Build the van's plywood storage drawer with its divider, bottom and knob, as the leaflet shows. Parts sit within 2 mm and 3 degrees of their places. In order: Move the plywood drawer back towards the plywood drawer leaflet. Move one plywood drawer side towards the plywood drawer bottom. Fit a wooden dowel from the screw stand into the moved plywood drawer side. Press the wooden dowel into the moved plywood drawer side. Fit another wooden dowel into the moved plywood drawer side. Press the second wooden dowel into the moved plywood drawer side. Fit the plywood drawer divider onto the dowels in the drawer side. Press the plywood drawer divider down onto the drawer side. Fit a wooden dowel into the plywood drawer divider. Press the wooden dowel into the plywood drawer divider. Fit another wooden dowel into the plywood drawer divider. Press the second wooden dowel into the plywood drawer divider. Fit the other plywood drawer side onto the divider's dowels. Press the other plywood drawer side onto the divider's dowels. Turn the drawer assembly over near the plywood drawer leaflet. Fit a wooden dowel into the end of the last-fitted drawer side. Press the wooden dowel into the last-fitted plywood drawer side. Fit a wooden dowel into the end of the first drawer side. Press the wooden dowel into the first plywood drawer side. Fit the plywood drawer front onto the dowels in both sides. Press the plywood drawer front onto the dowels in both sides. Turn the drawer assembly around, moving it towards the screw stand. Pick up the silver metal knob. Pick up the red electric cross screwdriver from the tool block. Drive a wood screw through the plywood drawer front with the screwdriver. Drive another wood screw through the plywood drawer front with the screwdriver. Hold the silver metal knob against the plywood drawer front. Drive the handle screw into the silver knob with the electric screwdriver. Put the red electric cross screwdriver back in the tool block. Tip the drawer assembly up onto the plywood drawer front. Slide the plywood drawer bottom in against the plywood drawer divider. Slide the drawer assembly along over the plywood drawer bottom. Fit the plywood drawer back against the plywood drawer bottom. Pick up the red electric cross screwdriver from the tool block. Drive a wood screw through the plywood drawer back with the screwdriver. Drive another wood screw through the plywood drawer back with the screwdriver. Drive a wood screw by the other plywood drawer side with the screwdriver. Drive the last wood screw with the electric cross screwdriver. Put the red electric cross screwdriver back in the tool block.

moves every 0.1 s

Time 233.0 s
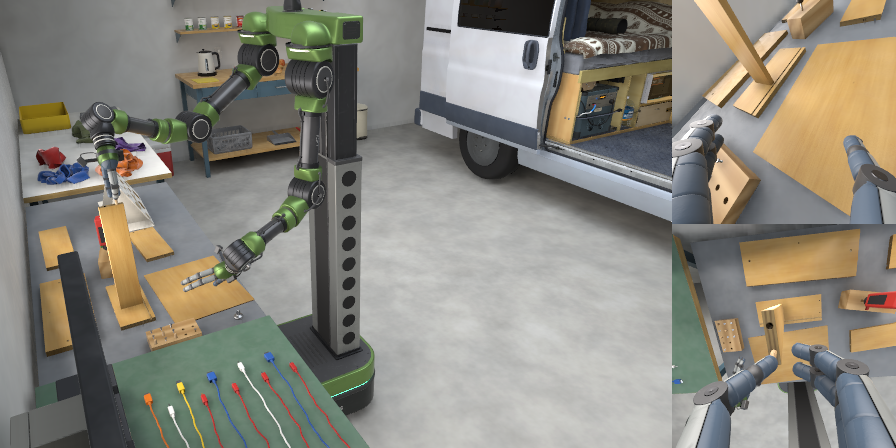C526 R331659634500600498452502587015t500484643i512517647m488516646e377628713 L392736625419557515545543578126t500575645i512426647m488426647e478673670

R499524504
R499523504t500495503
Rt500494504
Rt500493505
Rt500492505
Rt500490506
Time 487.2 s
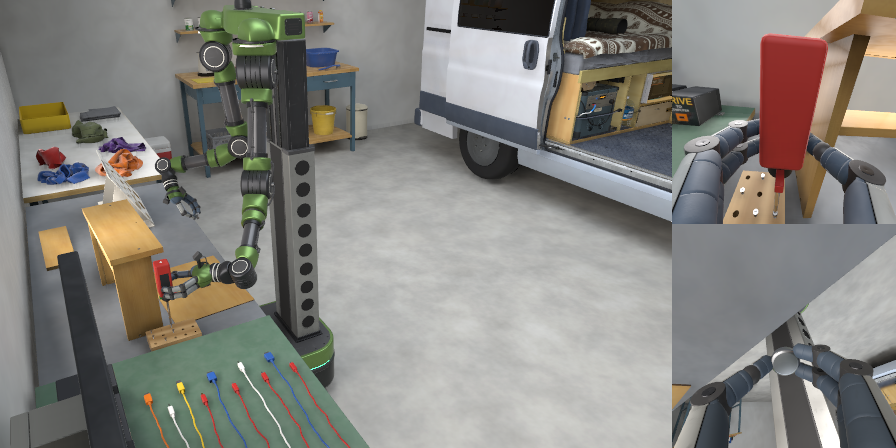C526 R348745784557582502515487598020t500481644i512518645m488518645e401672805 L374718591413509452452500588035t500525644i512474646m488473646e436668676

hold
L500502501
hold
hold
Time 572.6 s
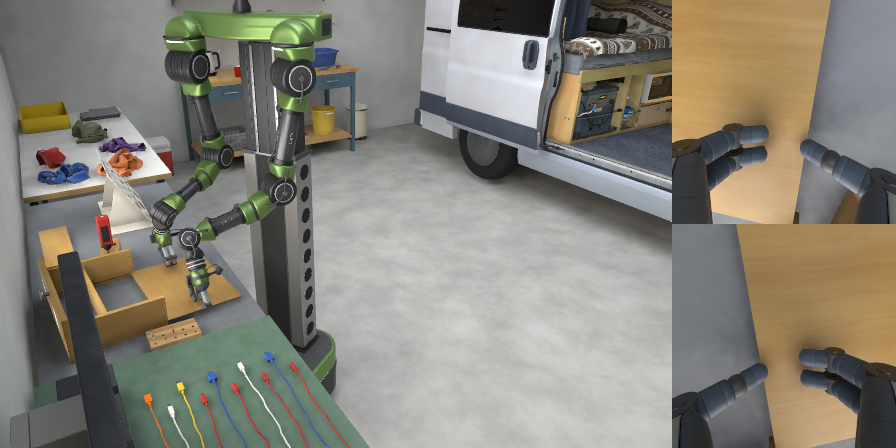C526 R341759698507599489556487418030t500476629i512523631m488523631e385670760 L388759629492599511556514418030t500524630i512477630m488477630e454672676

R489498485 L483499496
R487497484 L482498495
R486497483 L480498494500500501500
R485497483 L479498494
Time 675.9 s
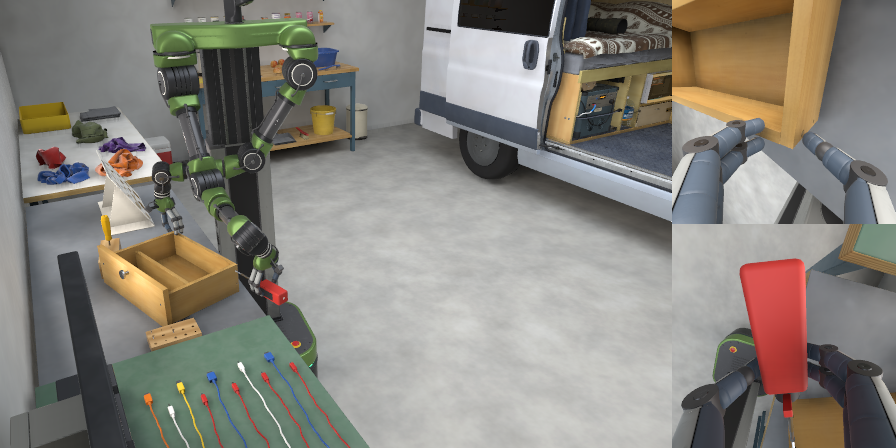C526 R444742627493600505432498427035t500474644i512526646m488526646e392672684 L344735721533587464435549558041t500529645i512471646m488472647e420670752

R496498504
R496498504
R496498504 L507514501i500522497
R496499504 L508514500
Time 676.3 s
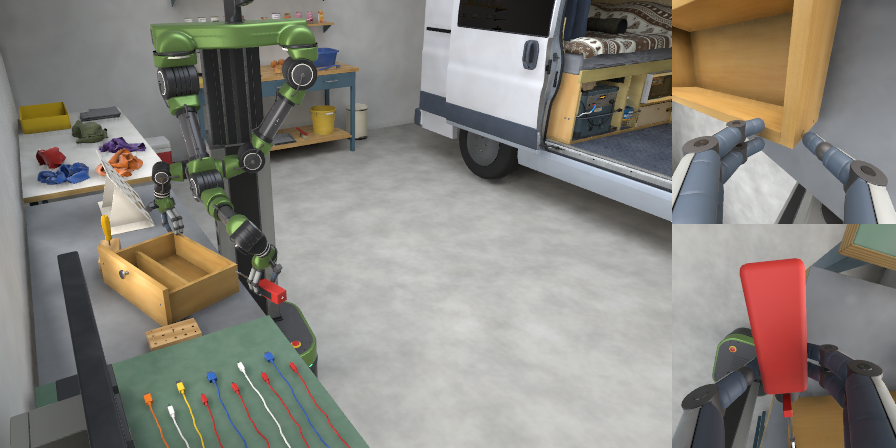C526 R443741628493600504432498427035t500474644i512526646m488526646e390673685 L344735721533587464435549558041t500529645i512471646m488472647e420670752

R496499505 L509514499
R495500506500500500500 L510514499
R494500507 L510514500m500501500
R493500507 L510515500i500518498
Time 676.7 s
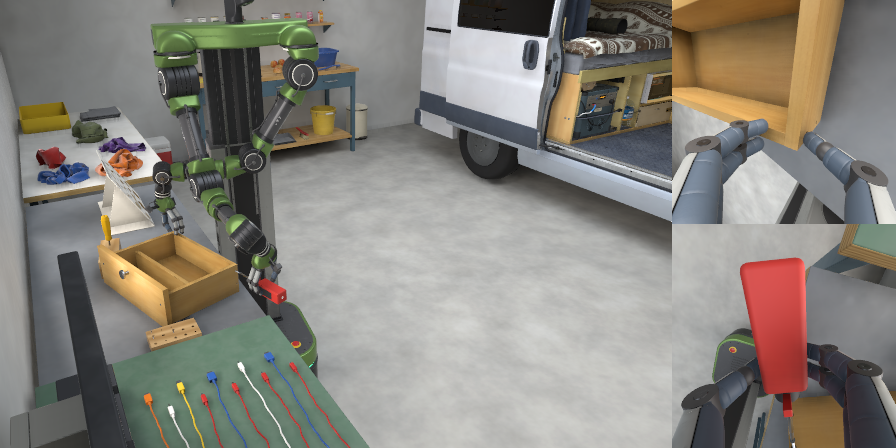C526 R443741628493600503432498427035t500474644i512526646m488526646e390673686 L345735720533587464435549558040t500530645i512475645m488471647e421670751

R492500508 L510515499
R491500509t500543475i500465485m500465485 L510515499i500515499
L510515499t500497500i500514500
R493501508 Li500512501
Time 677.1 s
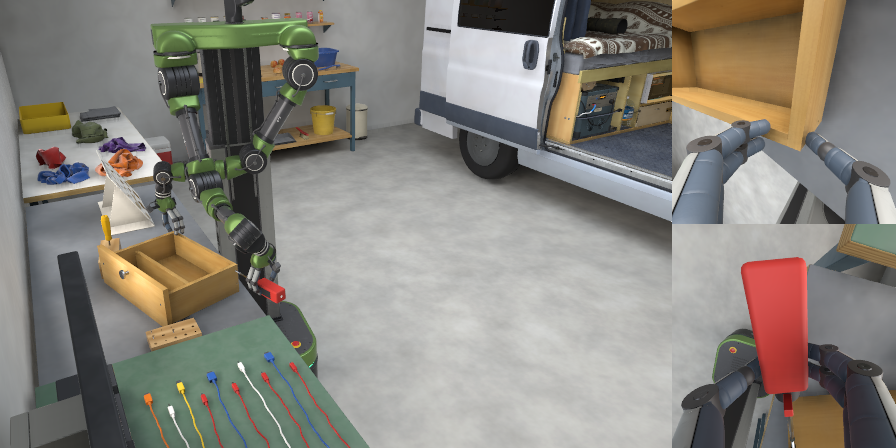C526 R442741629494600503432498427035t500474644i512526646m488526646e389674687 L346735720532588464435548559040t500532646i512477644m488472647e422670751

Li500511501
R492501508 L509516500t500495500i500509502
R492501508 Lt500494499i500508502
Li500507503
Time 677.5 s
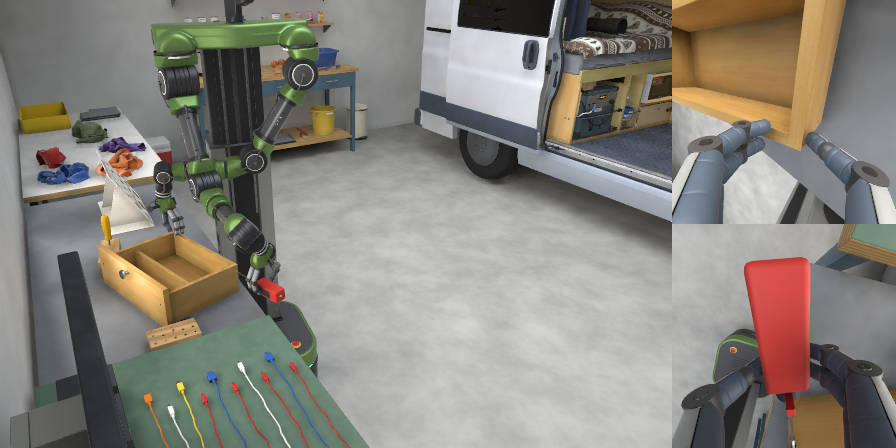C526 R442741629494600503432498427035t500475644i512527647m488527647e389674688 L346734720532588465435548559040t500532646i512478645m488472647e422670751

R492502508 Lt500493499i500506503
R492502508 Lt500493499i500505503
R492502508 Lt500492499i500504503
R492501508 Li500503504
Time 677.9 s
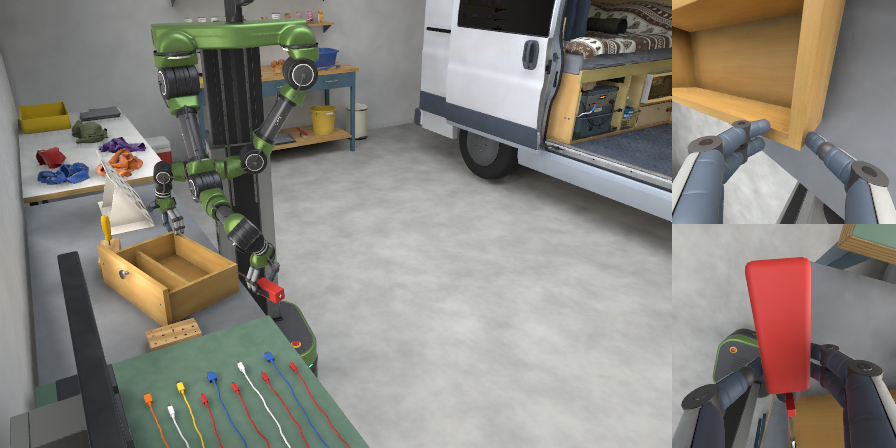C526 R442741629494600503431498427035t500475643i512527647m488527647e388674688 L345734720532588464435548559039t500531646i512477645m488472647e422670751

R492501508 Lt500492499i500502504
R492501508 Li500501504
R492502509 Lt500492499i500500504
L511516498i500499505
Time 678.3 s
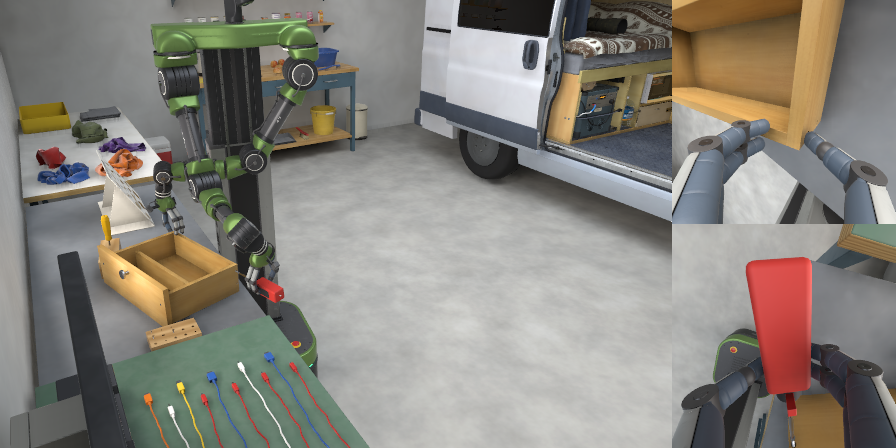C526 R442741629495600503431499427035t500476643i512528647m488527647e388675689 L345734720532588464435548559039t500530646i512476645m488472647e422670751

R492502509 Li500498505
Lt500492498i500497505
R491502508 L511517498i500496505
R491502508 Lt500491498i500495505
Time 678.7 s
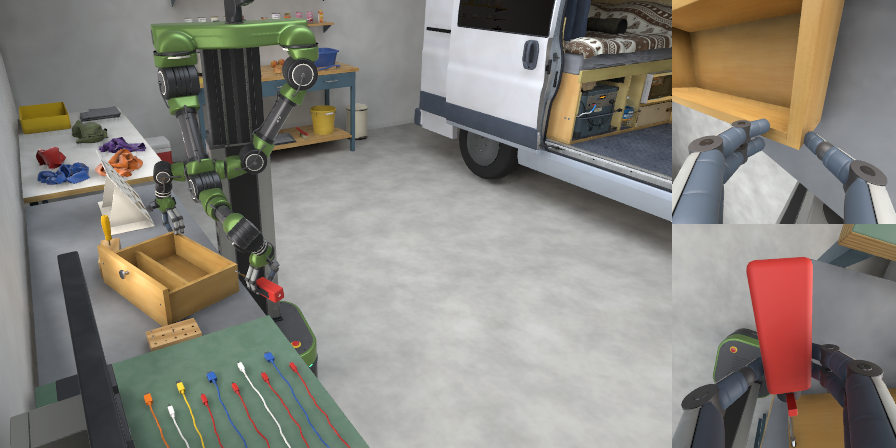C526 R441741630495600503431499427034t500476643i512528647m488528647e388675689 L345734720532588464435548559038t500530646i512476646m488472647e422670751

Li500494505
R492502509 Li500493505
R492502509 Lt500492498
R491502509 Li500492505
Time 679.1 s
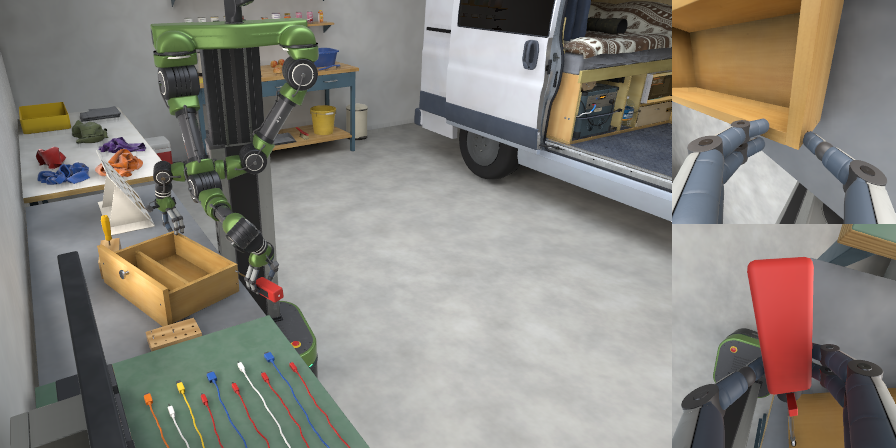C526 R441741630495600503431499427034t500476643i512528647m488528647e388675689 L345734720532588464435548559038t500529646i512476646m488472647e422670751

Rt500540477i500462483m500462483 Li500491505
Li500491505
R491502509
L511514496i500500502
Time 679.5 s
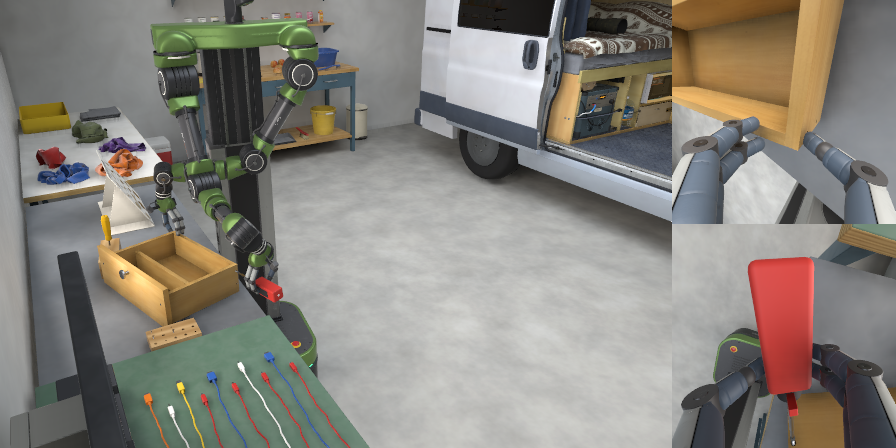C526 R441741630495600503431499427034t500476643i512528647m488528647e387675689 L346735720532588465435547559044t500529645i512464649m488472647e422671751

Li500504501
R491503509 Li500507500
Li500509499
Lt500492499i500511498
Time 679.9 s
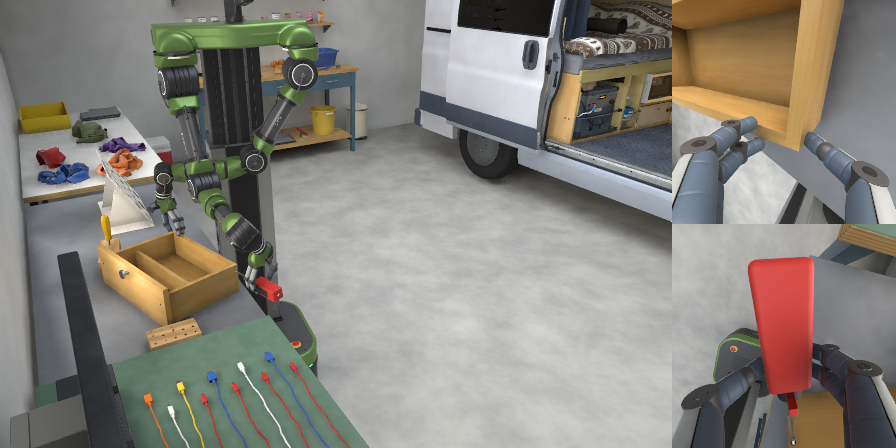C526 R440741630495600503431499427034t500476643i512528647m488528647e387675690 L346735720532588465435547559045t500530645i512463649m488472647e422671751

Li500513498
Li500514498
R493502508 Lt500490499i500516498
Lt500489499i500517498
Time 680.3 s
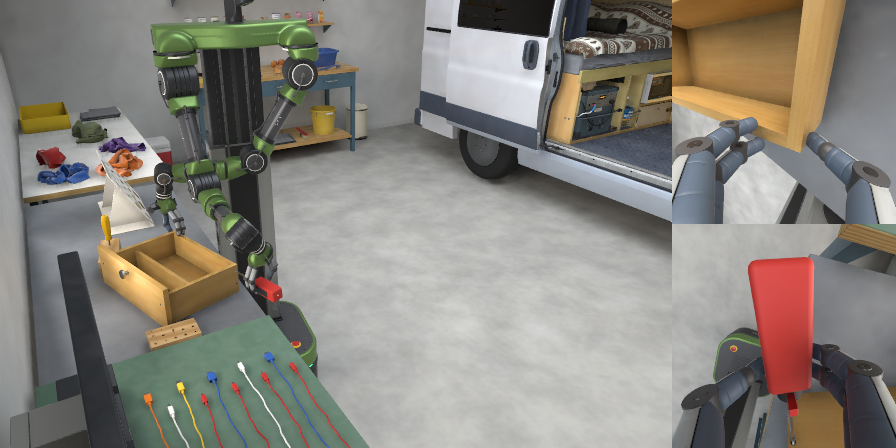C526 R440741631495600504431499427034t500476643i512528647m488528647e387675690 L346736720532588465435547559047t500532646i512463647m488472647e422671751

Lt500488499i500519498
Lt500487499i500520498
Lt500486498i500522497
Lt500485498i500523497
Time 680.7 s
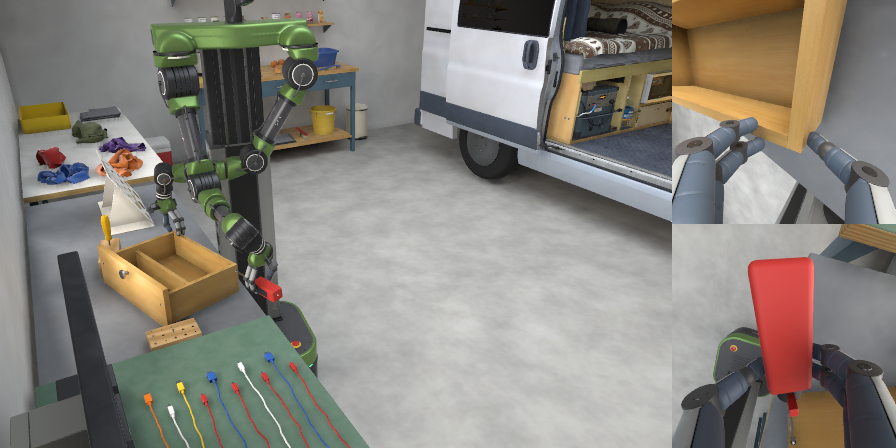C526 R440741631495600504431499427034t500476643i512528647m488528647e387675690 L346736720532588465434547559048t500533646i512464647m488472647e422671751

Li500525496
Lt500484497i500526496
Lt500483497i500528495
Lt500483496i500529494
